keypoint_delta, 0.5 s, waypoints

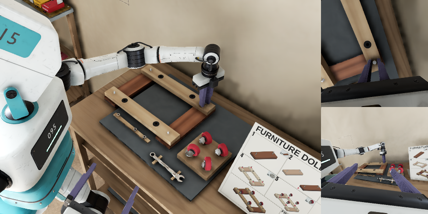R -128 821 489, 36 7 93, 88 29 -37, 128. L 201 1007 985, 0 100 0, 84 0 54, 21. Base. Camera 1076, 1 73 69, 100 -1 0

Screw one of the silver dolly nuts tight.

R499500499501500501501500501 L500500500495499496506499504 B500500500
